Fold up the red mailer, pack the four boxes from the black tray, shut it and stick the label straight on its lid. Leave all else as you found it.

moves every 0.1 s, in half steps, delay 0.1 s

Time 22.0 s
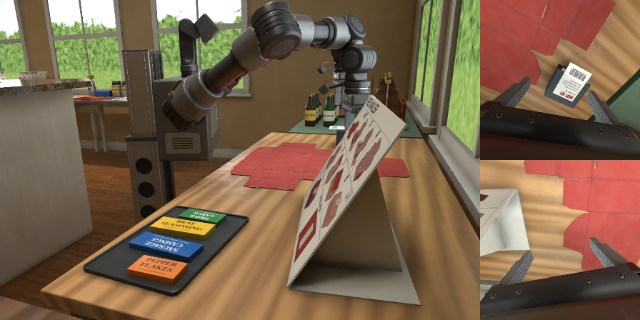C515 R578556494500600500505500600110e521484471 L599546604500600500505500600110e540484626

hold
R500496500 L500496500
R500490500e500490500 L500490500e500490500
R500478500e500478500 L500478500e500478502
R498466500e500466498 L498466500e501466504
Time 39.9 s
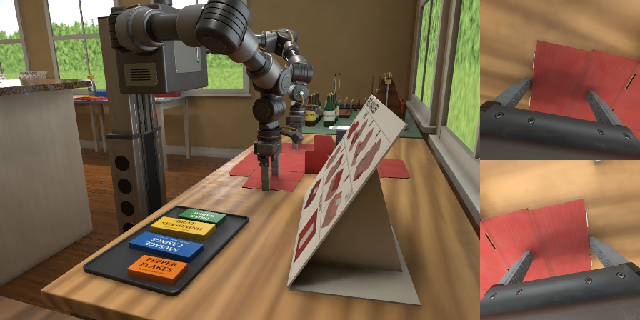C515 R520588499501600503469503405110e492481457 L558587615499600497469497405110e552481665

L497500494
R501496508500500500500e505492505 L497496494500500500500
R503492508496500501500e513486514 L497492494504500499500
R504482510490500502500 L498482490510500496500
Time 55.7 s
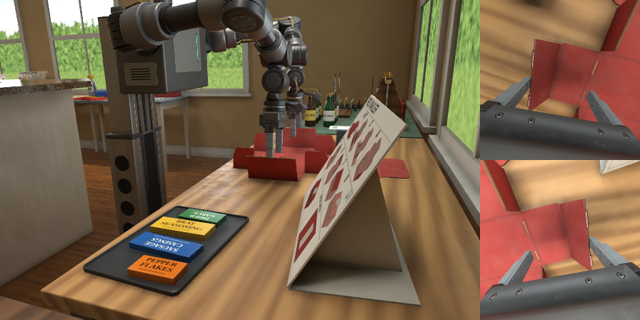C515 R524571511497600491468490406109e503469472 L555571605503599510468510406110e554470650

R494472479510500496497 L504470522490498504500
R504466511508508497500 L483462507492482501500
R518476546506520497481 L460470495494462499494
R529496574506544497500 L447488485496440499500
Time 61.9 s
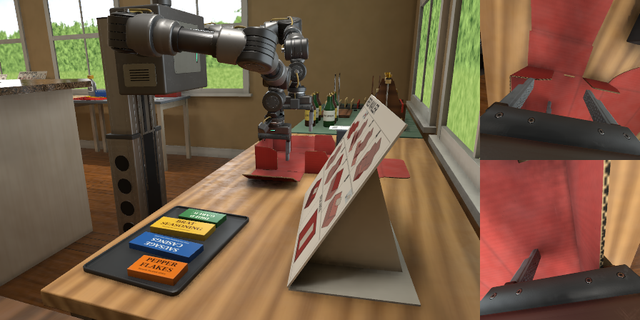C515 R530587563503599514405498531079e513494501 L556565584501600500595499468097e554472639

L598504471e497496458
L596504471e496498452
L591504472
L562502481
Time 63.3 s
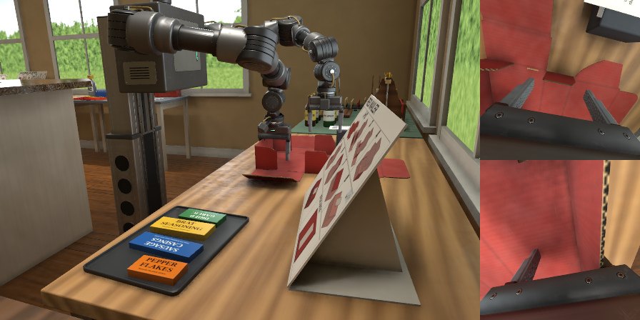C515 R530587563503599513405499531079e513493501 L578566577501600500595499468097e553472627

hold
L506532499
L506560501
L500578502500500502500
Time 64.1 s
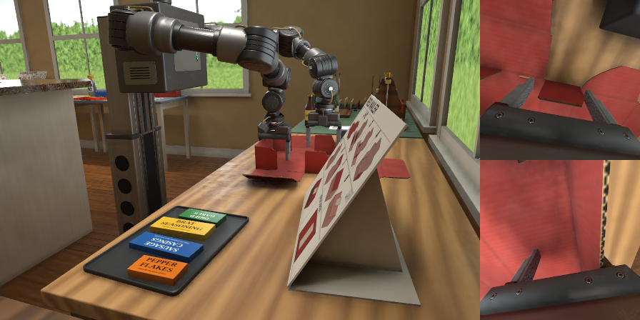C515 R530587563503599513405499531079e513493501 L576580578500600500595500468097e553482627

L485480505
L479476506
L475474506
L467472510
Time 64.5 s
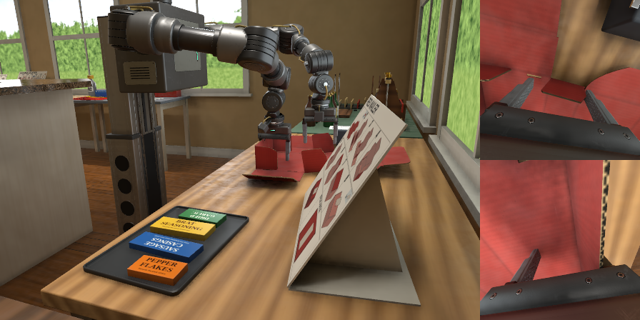C515 R530587563503599513405499531079e513493501 L573575579502600499595498468098e553479631

L460474513e501472520
L452476517
L448482517
L447490520
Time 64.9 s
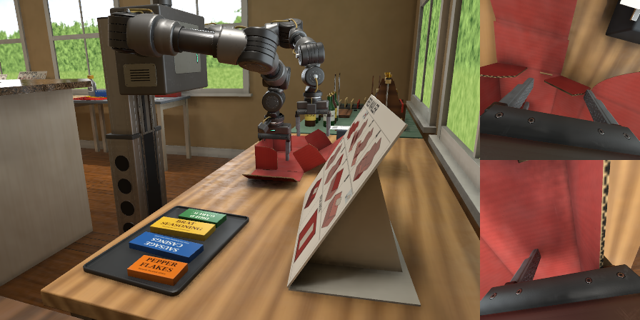C515 R530587563503599513405499531079e513494501 L565568581503600499595497468098e554473636

L445498520
L445506522
L445512522
L449520519
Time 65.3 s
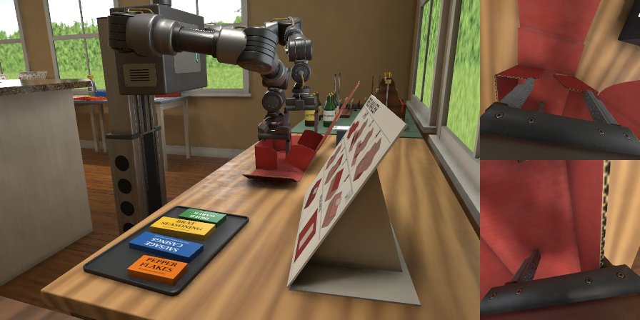C515 R530587563503599513405499531079e513494501 L555566585504600499595496468097e554472640

L452526518503500508483
L476522512
R502518500 L493520507
R498504500
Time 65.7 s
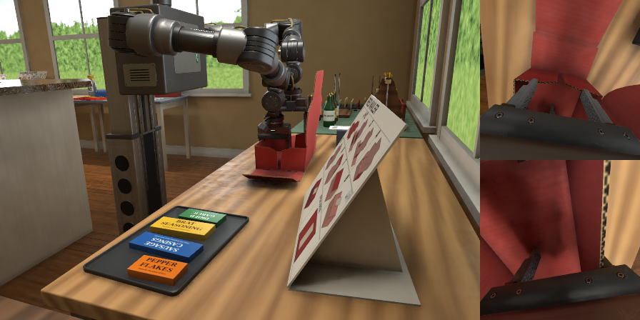C515 R530587563503599513405499531079e513494501 L549568586501600500595499468080e554473641

R496484503
R492444503503500508500
R492404503
R492384503e504418487
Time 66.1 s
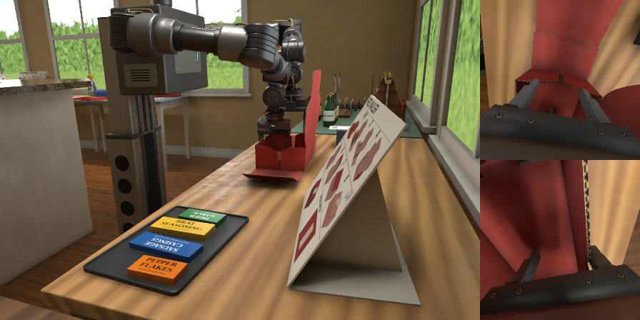C515 R528577564501599515405496531079e513488499 L550568587501600500595499468080e554473641

R497390496502500502489e501418482
R513422459513500494500
R527460420526502487480
R529494397532502484500
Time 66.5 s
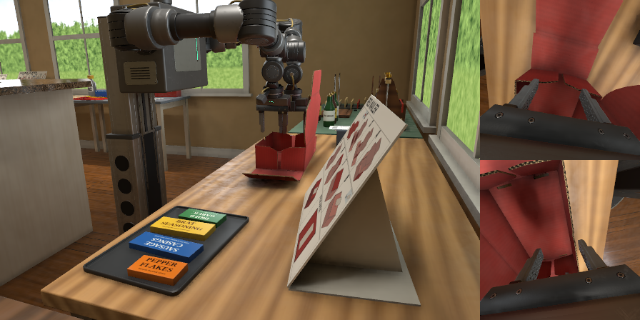C515 R530561558505597523405497532059e510478485 L550568587501600499595498468080e554473641

R523512399530502485500
R514548420516500489500
R510584441
R507612468500500500500e479574485
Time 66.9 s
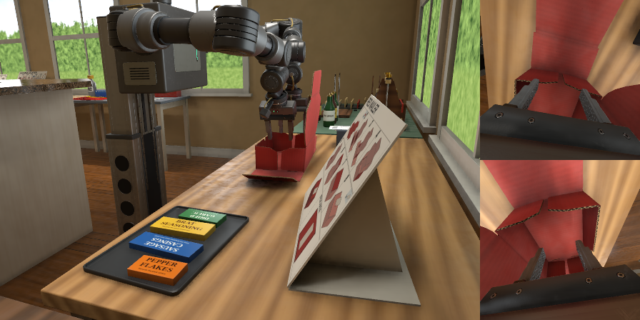C515 R533569541512593535405501532059e497488464 L549568586502600500595498468080e554473641

R504616487e488574502
R502590498e495554509
R502552500 L503514504
R504526501 L503502504
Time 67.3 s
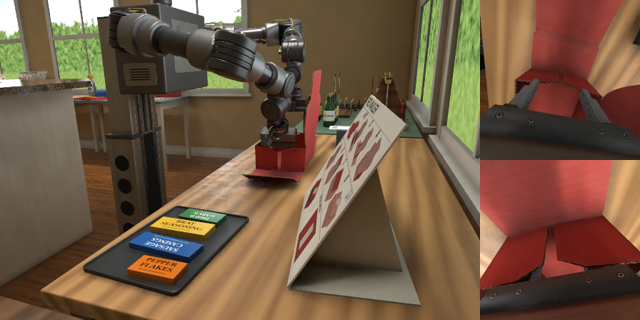C515 R533586539512593535405500532059e496498465 L549568586502600500595498468080e554473641

R502522502 L505488505501502504500
R502522502 L511470514498510502500
L519460527496522503485
R500520502 L529480550492544503500
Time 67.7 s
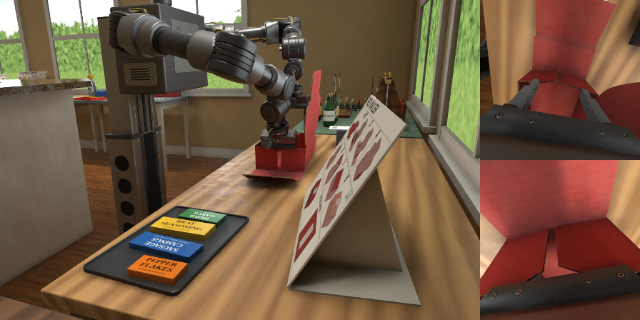C515 R533586539513593534405501532060e496499466 L551563589500600499592499462080e554470645

L540504566488566502461e492490595
R500520502 L544522576484578501500
L543524574484580499460
L541524572483580497500
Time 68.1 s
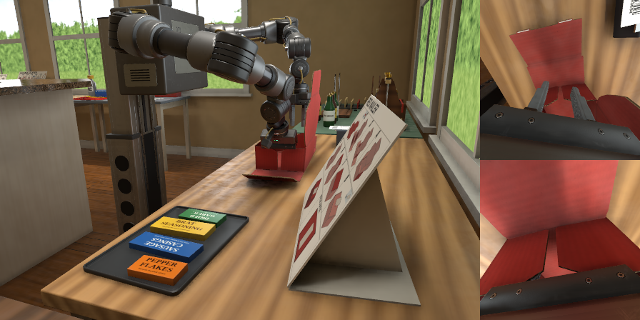C515 R533586539513593534405501532059e496499466 L558565603497599490564494423028e552470664

L541524574483580495472
L541524574481580493500e475506577
L543526574480580489500
L543526572480580487500
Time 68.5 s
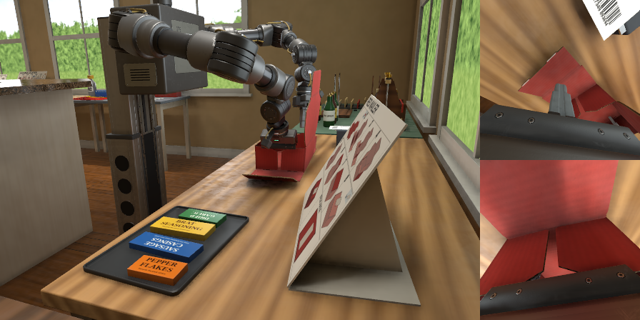C515 R533586539513593534405501532059e496499466 L566569618494598480514481403000e547471680

L538530568481574487500
L531536549484558489500
L520544531488540492500
L510534512495522495500
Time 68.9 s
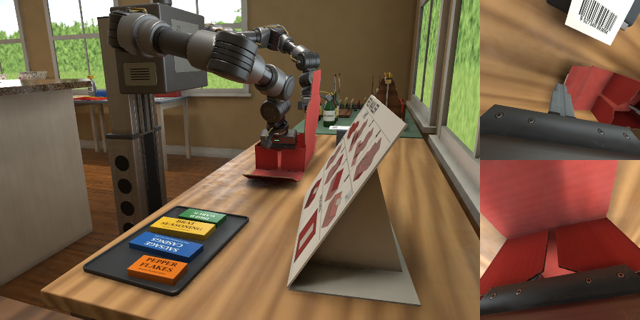C515 R533586539513593534405501532059e496499466 L571576629491596472473471408000e544475687

L507516505
hold
hold
hold
hold
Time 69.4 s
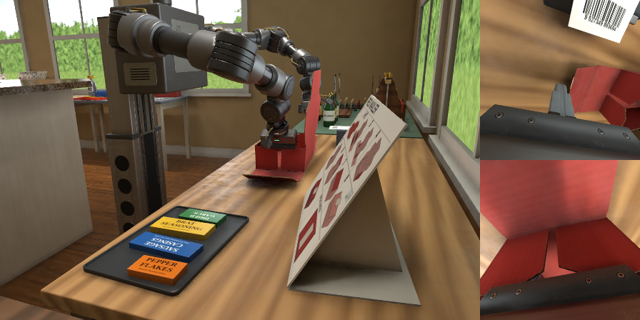C515 R533586539513593534405501532059e496499466 L572577629491596472469471410000e544476687

L502502498
L502500498
hold
hold
hold
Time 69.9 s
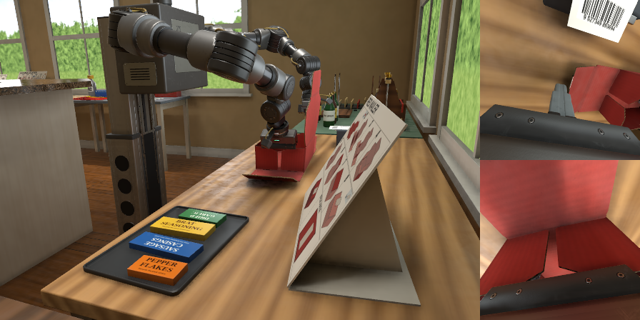C515 R533586539513593534405501532059e496499466 L572577629491596472469471409000e544476687

L501532494
L498556486498500502516
L491542471487500506500
L486500456473500509540
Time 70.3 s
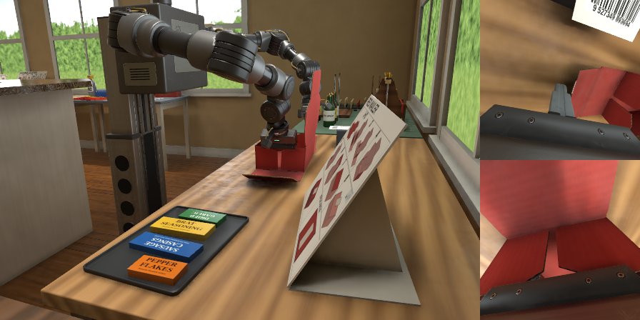C515 R533586539513593534405501532059e496499466 L570584627489595469469468410009e545481686

L485470450464498512538
L482464444460500513540
L484468442468500512527
L484468442477500508519
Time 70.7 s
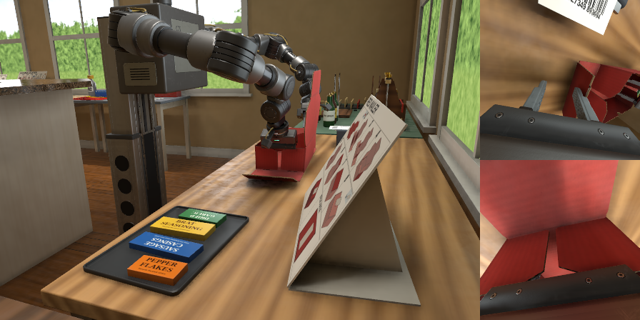C515 R533586539513593533405501532059e496499466 L567577617483584448473445421064e542484691

L483470438485500505500
L483472440488498500500
L483476438489492494500
L481480438488488488500
